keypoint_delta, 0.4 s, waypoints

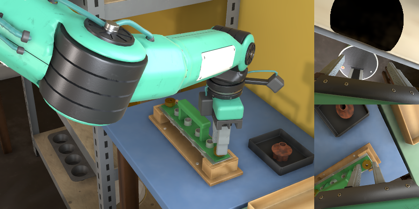R 125 593 770, 0 100 1, 10 1 -99, 28. L -253 509 1043, 0 100 0, 62 0 -78, 110. Base. Camera 666, 0 55 84, 100 0 0

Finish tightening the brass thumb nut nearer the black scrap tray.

R501512500500499499500499499 L500500500500499499500499499
